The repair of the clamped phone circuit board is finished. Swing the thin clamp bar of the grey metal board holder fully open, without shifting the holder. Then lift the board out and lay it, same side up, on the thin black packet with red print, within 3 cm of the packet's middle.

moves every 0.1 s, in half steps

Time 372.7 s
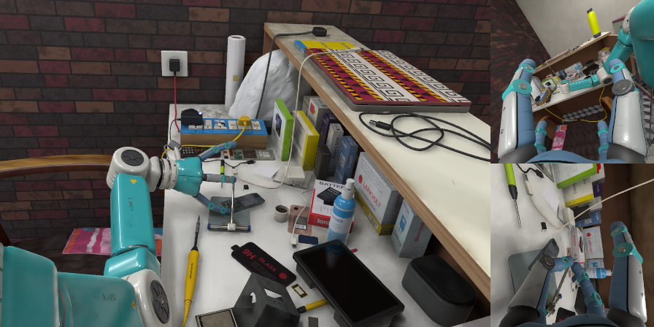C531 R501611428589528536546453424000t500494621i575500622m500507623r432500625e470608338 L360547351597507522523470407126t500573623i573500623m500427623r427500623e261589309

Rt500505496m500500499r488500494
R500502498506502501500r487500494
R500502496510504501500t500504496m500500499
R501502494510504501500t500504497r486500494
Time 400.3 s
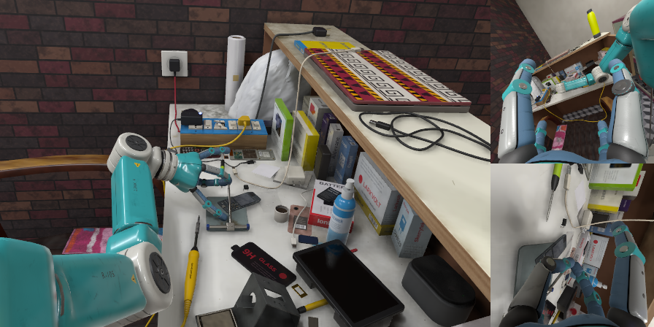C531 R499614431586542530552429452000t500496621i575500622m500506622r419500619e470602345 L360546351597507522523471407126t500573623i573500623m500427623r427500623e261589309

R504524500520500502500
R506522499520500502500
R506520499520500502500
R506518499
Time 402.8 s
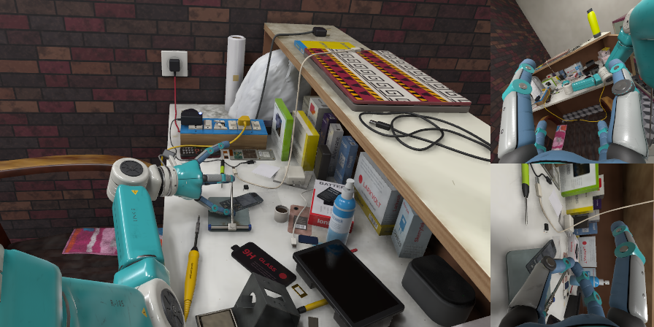C531 R501612428586522546549443435000t500496621i575500622m500506622r429500624e475609335 L360547351597507522523470407126t500573623i573500623m500427623r427500623e261589309

R504510499498498498500
R504510499496498498500
R504510499496498498500
R504510499496498498500
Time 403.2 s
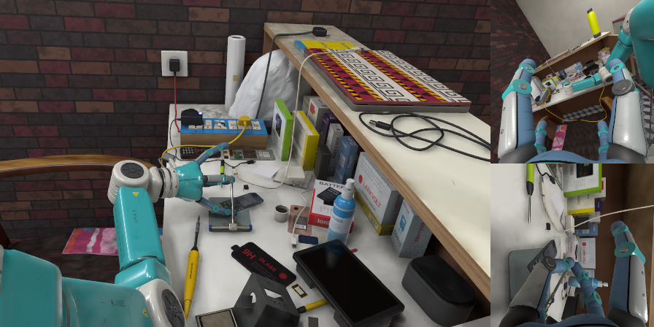C531 R501612429586522546549439438000t500496621i575500622m500506622r431500624e475609335 L360547351597507522523471407126t500573623i573500623m500427623r427500623e261589309

R504510499496498498500
R504512500496498498500
R504512500496498498500
R504512499498498500500e510500497
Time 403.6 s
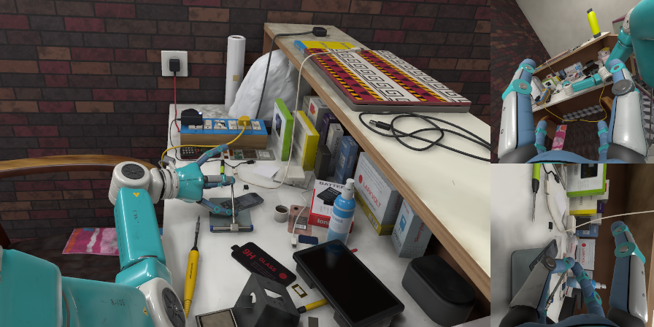C531 R501613429586522546548435441000t500496621i575500622m500506622r433500625e476609335 L360547351597507522523471407126t500573623i573500623m500427623r427500623e261589309

R504512499498498500500
R504512499496498500500
R504514500496498500500
R502514500496498498500
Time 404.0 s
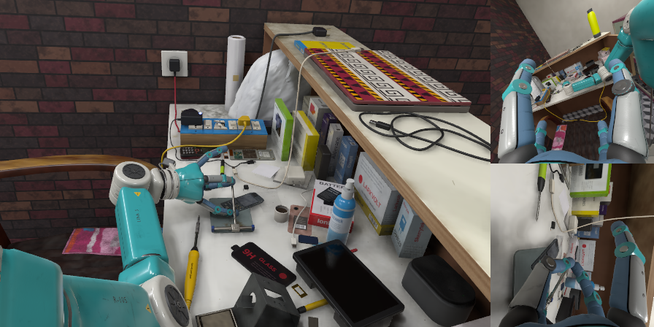C531 R501614429586523546548431445000t500496621i575500622m500506622r434500625e477608336 L360547351597507522523471407126t500573623i573500623m500427623r427500623e261589309

R502514498496498500500
R504514499498498500500
R504512499500498500500
hold
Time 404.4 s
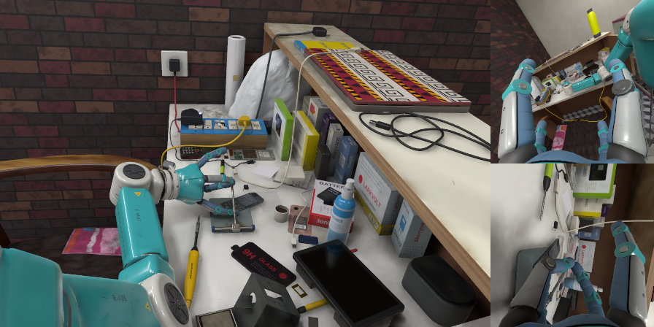C531 R501615430586523546547428449000t500496621i575500622m500506622r435500625e477608336 L360547351597507522523471407126t500573623i573500623m500427623r427500623e261589309

hold
R502512498502498502500
R502514498498500502500
R504516500496500501500
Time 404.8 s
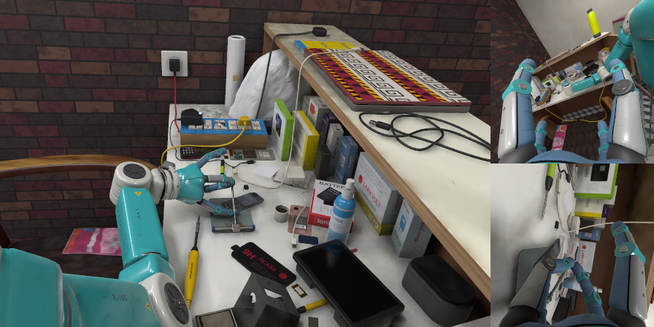C531 R501615430586524545547427450000t500496621i575500622m500506622r436500626e477607336 L360547351597507522523471407126t500573623i573500623m500427623r427500623e261589309

R504516500496500503500
R504516500496500503500
R504518500496500503500
R504518500496500503500
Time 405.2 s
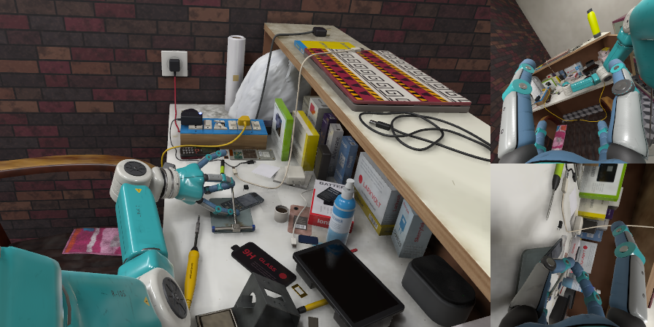C531 R501616430586527544547424455000t500496621i575500622m500506622r437500626e476607338 L360547351597507522523471407126t500573623i573500623m500427623r427500623e261589309

R504518499496500503500
R504520499495500505500
R504520499495500505500
R504520499495500505500
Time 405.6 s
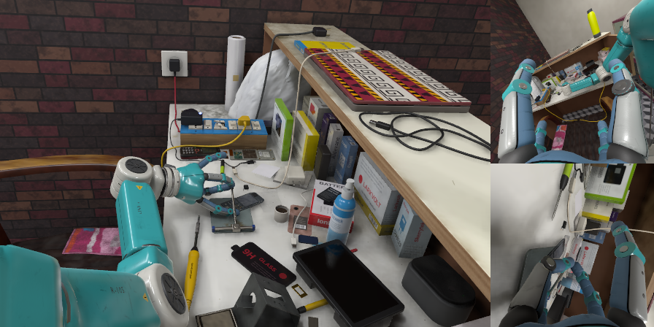C531 R501617431586530542547421460000t500495621i575500622m500506622r438500626e475606339 L360547351597507522523471407126t500573623i573500623m500427623r427500623e261589309

R504520499495502505500
R504520497497502506500
R504520497497500506500
R504522497497500506500
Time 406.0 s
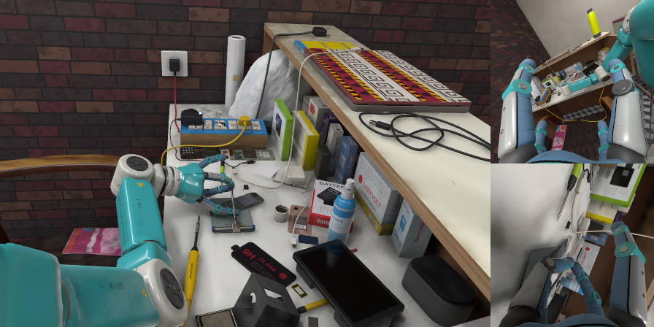C531 R501618431586533540547418466000t500495621i575500622m500506622r440500627e475605340 L360547351597507522523471407126t500573623i573500623m500427623r427500623e261589309

R504522497497502508500
R504522497497502508500
R505522495499502508500
R505520495501502506500
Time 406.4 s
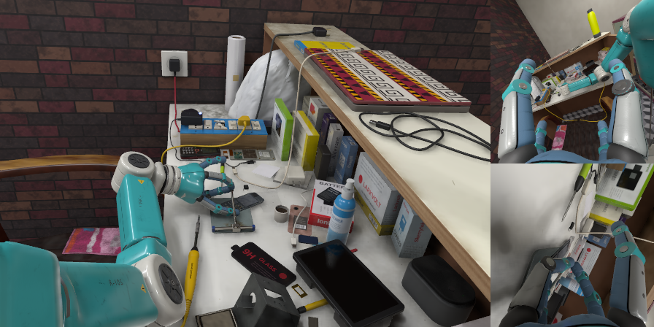C531 R501619431586535538547417471000t500495621i575500622m500506622r440500627e474604341 L360547351597507522523471407126t500573623i573500623m500427623r427500623e261589309

hold
hold
R505520495505500509500r490500497
R505524495t500518487i505500498m500473476r481500494
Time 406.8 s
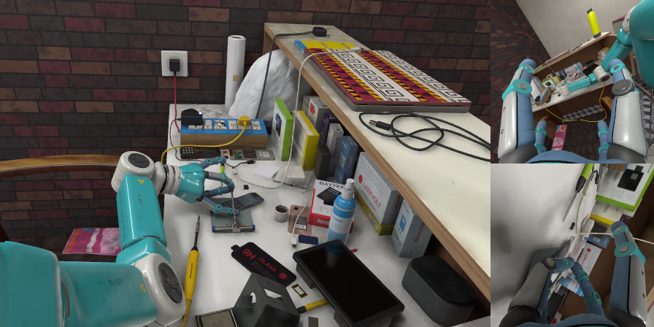C531 R501619431585536538547417472000t500495621i576500622m500506622r441500627e474604341 L360547351597507522523471407126t500573623i573500623m500427623r427500623e261589309

R505526495503502510500t500506497i512500494m500488492r472500489
R505528495t500497502i516500491m500501500r470500487
R505530495503500510500t500496502m500503501r468500486
R505532495t500496502i509500493m500504501r464500482
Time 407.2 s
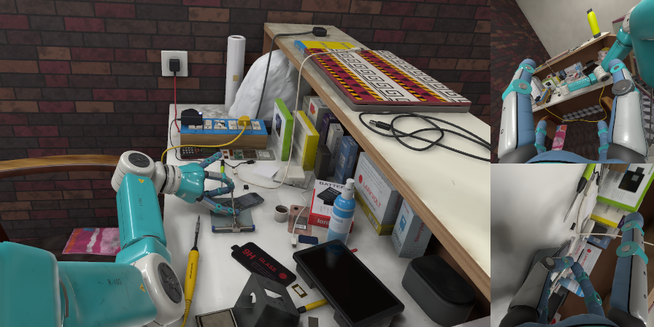C531 R501619431585536538548416473000t500494622i591500613m500507623r440500627e474604342 L360547351597507522523471407126t500573623i573500623m500427623r427500623e261589309

R505534493502502512500t500496502m500503501r461500479
R507536491i503500497r458500475
R507538489502504514500t500496502i503500497m500500501r455500472
R508540487t500496503i502500498m500499500r452500470
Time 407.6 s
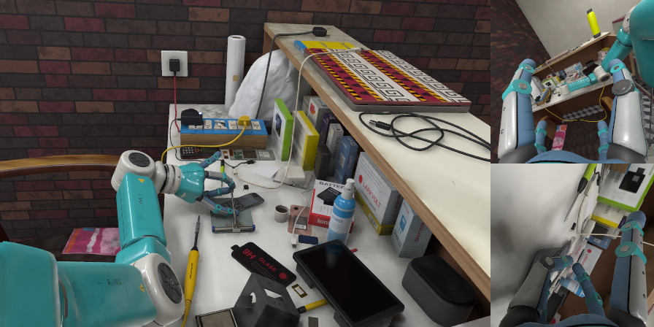C531 R501619431585537537548416473004t500492623i591500613m500509624r438500626e474604342 L360547351597507522523471407126t500573623i573500623m500427623r427500623e261589309

R508542487i502500498m500499500r450500466
R510546485502504514500r450500462
R512548481504506515500r450500460
R513550479506506515500t500499500i504500497r451500458
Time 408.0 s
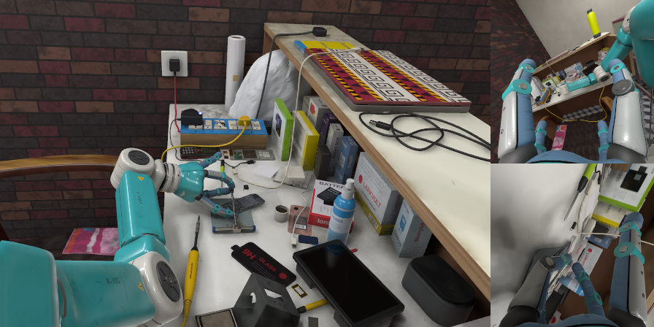C531 R501619431585538536548416474006t500489625i590500614m500509623r432500624e474604342 L359547351597507522523471407126t500573623i573500623m500427623r427500623e261589309

R513552479506506515500r451500456
R515554480506506515500t500501499r452500455
R506504503500500500500t500503499i503500497r453500455
Ri503500497
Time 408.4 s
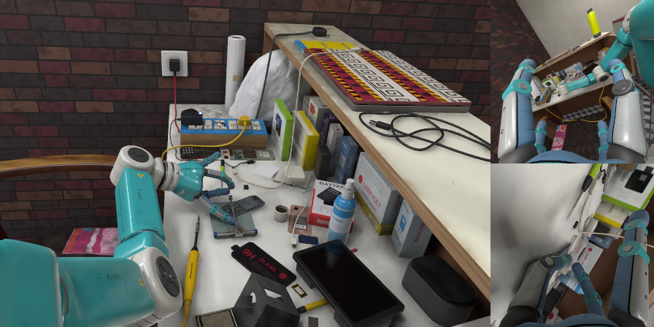C531 R501619431586539533547414478004t500491624i593500611m500509623r400500604e473603343 L360547352597507522523470407126t500573623i573500623m500427623r427500623e261590309

R504502499510500503500t500502499i503500497r468500461
R499500494i502500498r488500482
Rr490500484
Rr492500488
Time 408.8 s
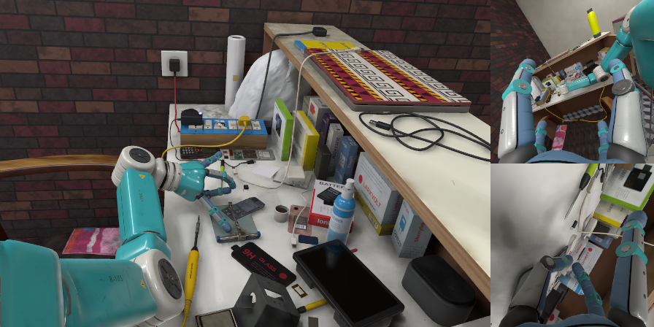C531 R501619431586539534548416476003t500492623i592500612m500509623r395500599e473603343 L360546351597507522523471407126t500573623i573500623m500427623r427500623e261589309

R498508498i502500498r493500489
R498514498i502500498r494500491
R494516501i502500498r494500492
R491514505r495500494
R489512509r496500495
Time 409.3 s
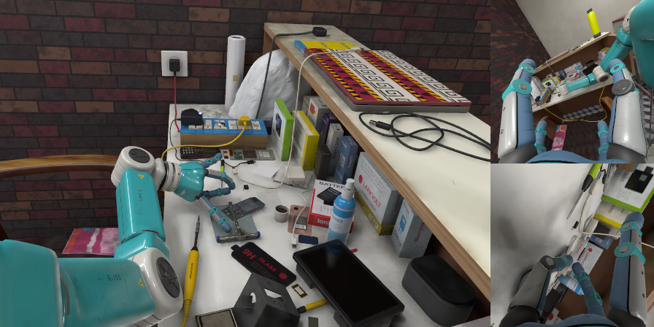C531 R501619431586539534547415478003t500492623i590500614m500509623r395500600e473603343 L360546351597507522523471407126t500573623i573500623m500427623r427500623e261589309

R487512510i504500497r497500496
R485510510r498500498
R484510512r499500499
R486510512i503500497r500500501
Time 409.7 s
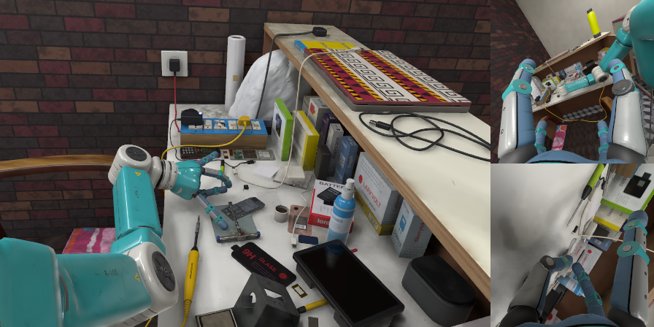C531 R499619433586539534547415479003t500492623i593500611m500509623r396500600e471602345 L360546351597507522523471407126t500573623i573500623m500427623r427500623e261589309

R486510512i503500497r501500501
R486510512i503500497r502500503
R486508512i502500498r503500504
R489498509r504500505
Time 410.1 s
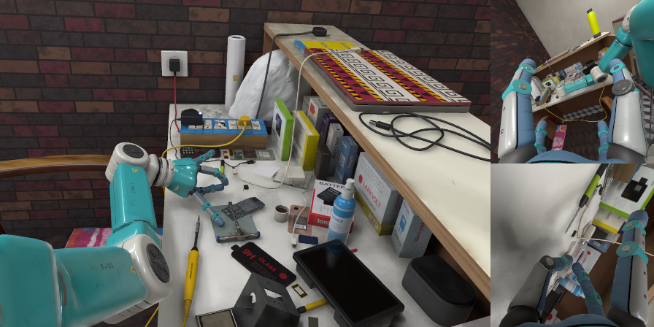C531 R497619435586539534547415479003t500492623i593500612m500509623r396500600e469600347 L360547351597507522523471407126t500573623i573500623m500427623r427500623e261589309

R494482503r506500506
R498468502i502500498r506500507
R500458500i504500496r505500505 L500498498
R500470498r501500501
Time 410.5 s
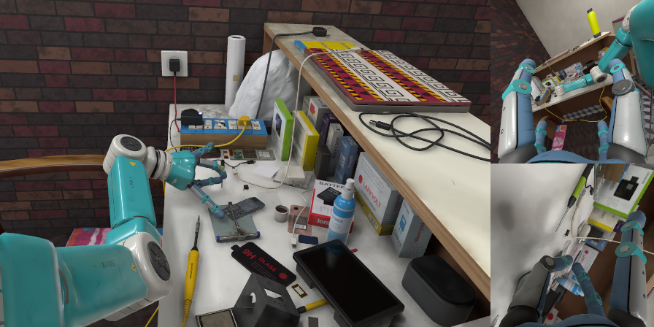C531 R496614436585539535549416475003t500492623i591500613m500509623r403500608e469600347 L360547352597507522523471407126t500573623i573500623m500427623r427500623e261589309

R500486498r501500501
hold
hold
R503498494491494511500t500497500m500502500
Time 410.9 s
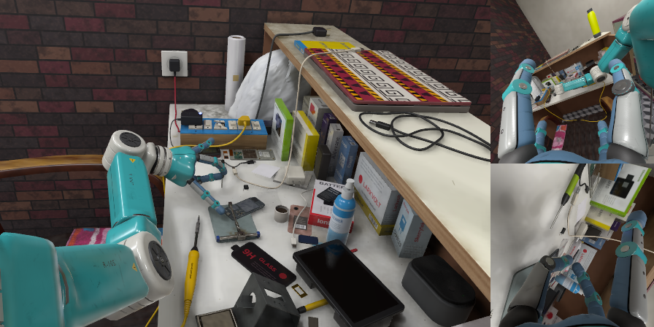C531 R496613436585539535549417474003t500492623i592500612m500509623r404500609e469600347 L360547352597507522523470407126t500573623i573500623m500427623r427500623e261589309

R507500489481486522500t500495500m500505500
R512500485478484528500
R512500485478486528500
R510498487479486526500
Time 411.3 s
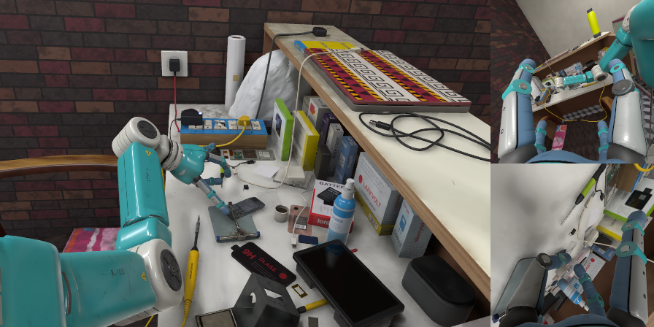C531 R497614433573559536565424492012t500487623i592500612m500513623r404500609e473600345 L360547352597507522523470407126t500573623i573500623m500427623r427500623e261589309

R510500485477484525500
R510500485476484527500
R510500487478486528500
R509504489481488526500
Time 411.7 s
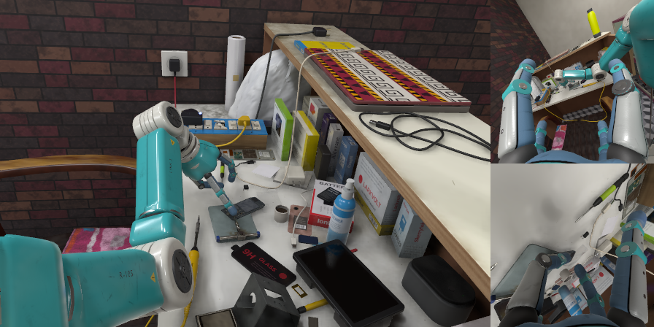C531 R499615431555577532578439513013t500487623i592500612m500513623r404500609e477599346 L360547352597507522523470407126t500573623i573500623m500427623r427500623e261589309

R509510489481490524500
R509512491481492524500
R509512491483492524500
R507514491483492522500
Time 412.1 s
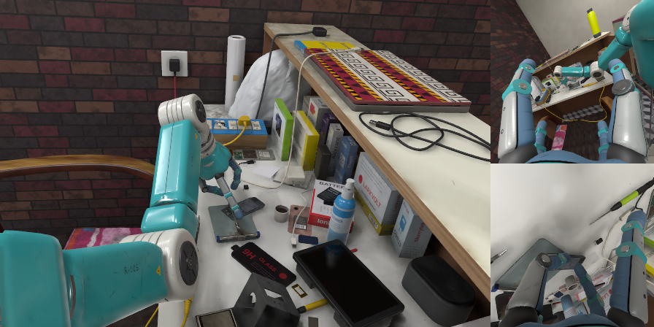C531 R500618428538590524586457526013t500487623i592500612m500513623r404500609e479595348 L360547352597507522523470407126t500573623i573500623m500427623r427500623e261590309

R509514491481492522500
R509512491481492524500
R509512491483494522500
R505506495490496513500
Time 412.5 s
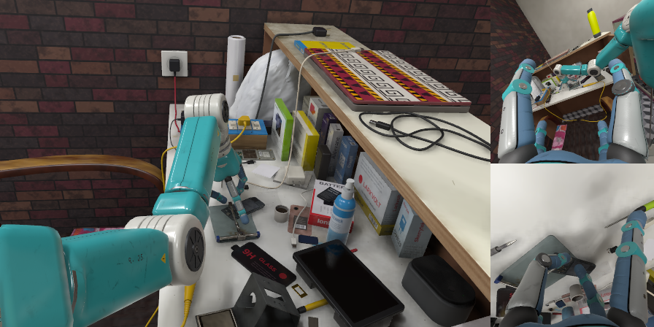C531 R502622427521597512590476536013t500487623i592500612m500513623r404500609e480590351 L360547352597507522523470407126t500573623i573500623m500427623r427500623e261589309

R502500496
hold
hold
hold
R500500498
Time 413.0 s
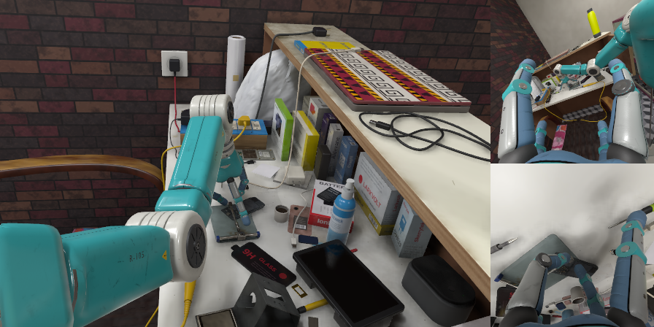C531 R502622426519598511590478537013t500487623i592500612m500513623r404500609e481590351 L360547352597507522523470407126t500573623i573500623m500427623r427500623e261590309

R500502498
R500504498
R500504496
R500504496
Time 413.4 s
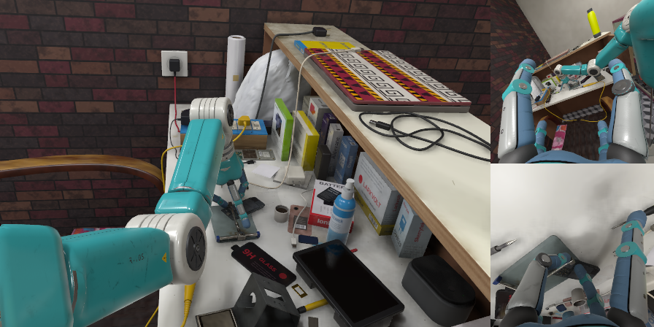C531 R502623426519598511590478537013t500487623i592500612m500513623r404500609e481590351 L360547352597507522523470407126t500573623i573500623m500427623r427500623e261590309

R500504498
hold
hold
Rt500498501
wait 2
R502502498t500503501m500494500
R502504498
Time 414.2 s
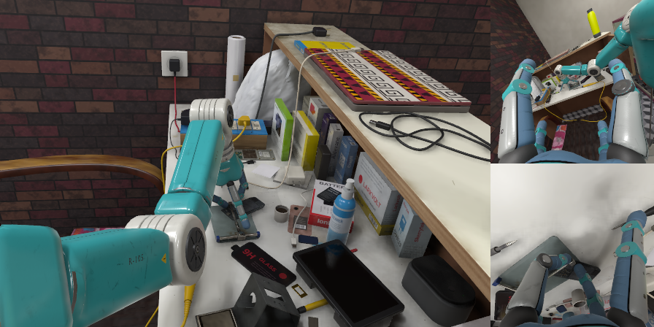C531 R502624426519598512590478537008t500490623i592500612m500512624r404500609e481590351 L360547351597507522523470407126t500573623i573500623m500427623r427500623e261590309

R502504498498502500500t500504501m500494500
Rt500499500m500497499
Rt500509494i503500497m500482489r501500501
Rt500519486i501500500m500469475r503500503
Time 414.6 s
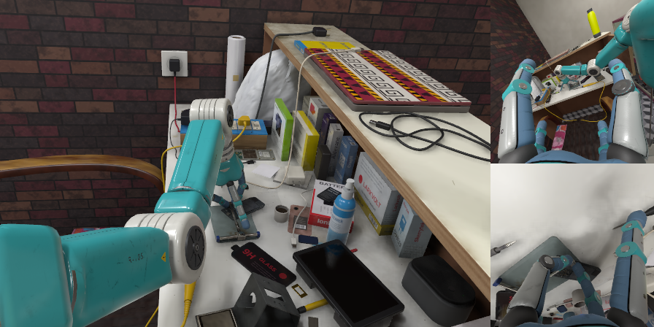C531 R502624426519598511591478536003t500492622i592500612m500509624r404500609e480590351 L360547352597507522523470407126t500573623i573500623m500427623r427500623e261590309

Rt500526479i498500502m500462463r506500505
Rt500525480i496500503m500464464r507500505
Rt500524481i495500504m500464465r506500504
Ri495500504r505500504
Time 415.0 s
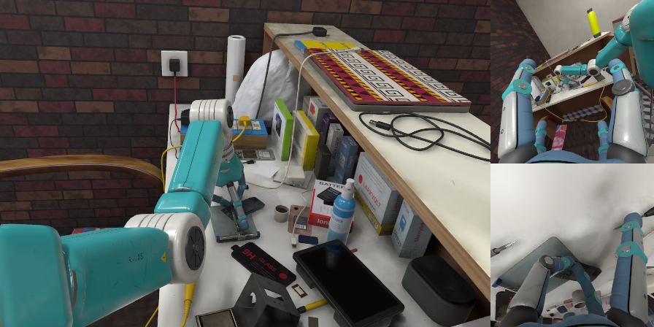C531 R502624426519598510591478536001t500494621i588500615m500508623r412500615e480590351 L360547352597507522523470407126t500573623i573500623m500427623r427500623e261590309

Rt500523482i496500503r506500504
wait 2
Rr504500502
Rr504500502
Rr504500502
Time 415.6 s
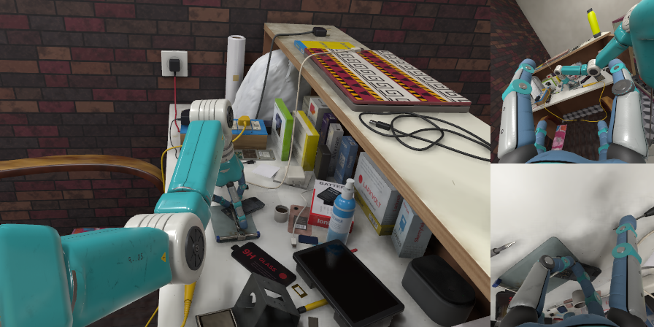C531 R502624426519598510591478536001t500493621i585500617m500508623r420500620e480590351 L360547352597507522523470407126t500573623i573500623m500427623r427500623e261590309

Rr504500502
hold
Rr503500501
R500498504500502500500
R499498508500506500500
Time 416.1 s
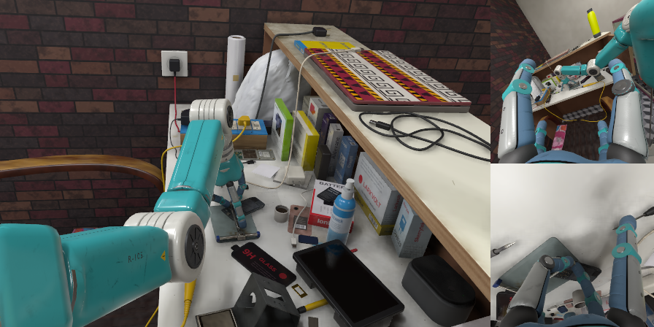C531 R502624426519598510591479535001t500493621i585500617m500508623r424500621e480590351 L360547351597507522523470407126t500573623i573500623m500427623r427500623e261590309

R499498512502508500500
R496498514502508500500
R496498514500506500500
R496498514500506500500
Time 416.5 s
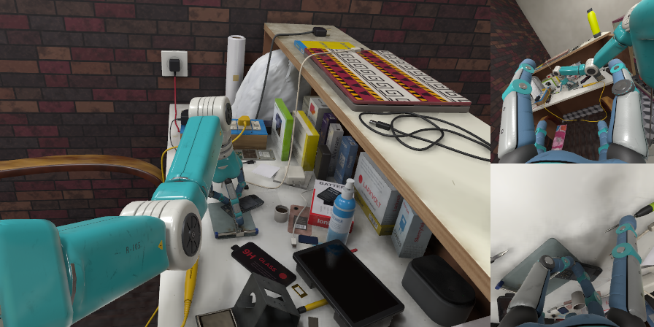C531 R501624429520598509593479530001t500494621i585500617m500508623r424500621e479587354 L360547351597507522523470407126t500573623i573500623m500427623r427500623e261590309

R497498512500508500500
R497498512502508500500
R497498512502508500500
R497498512500508500500
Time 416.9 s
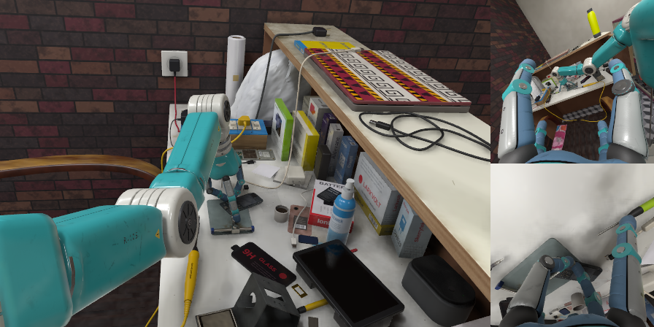C531 R501624432520598508595479524001t500494621i585500617m500508623r424500621e477584356 L360547351597507522523470407126t500573623i573500623m500427623r427500623e261590309

R497498512500508500500
R497498512502508500500
R497498506
R498498502500502500500
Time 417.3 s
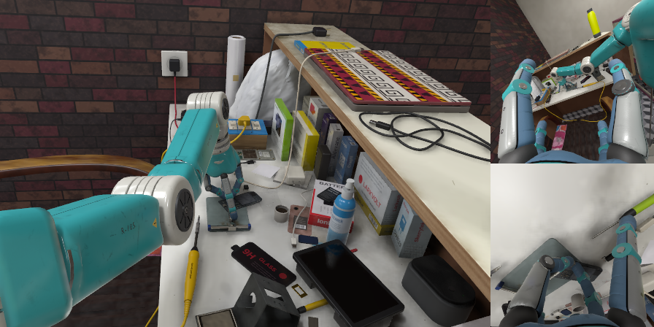C531 R500624433520598507596479520001t500494621i585500618m500508623r424500621e476580359 L360547351597507522523470407126t500573623i573500623m500427623r427500623e261590309

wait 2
Rt500518488m500470475
R500496500t500506496m500488493
R500494500t500499500m500501500
Rt500498500m500502500
R502490500500502500500t500497500m500503500
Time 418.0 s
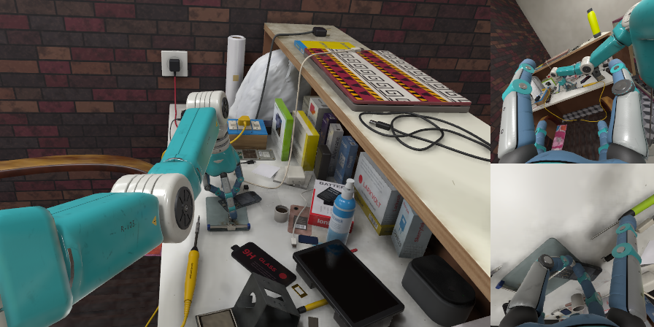C531 R500624434520598507596479520006t500491622i585500618m500511624r424500621e476580359 L360547352597507522523470407126t500573623i573500623m500427623r427500623e261590309

R502488500498504500500t500496499m500503499
Rt500492501i505500496m500507500r491500495
R502494498498502500500i508500494m500506500r488500494
R502498498500510500500i506500495r485500491
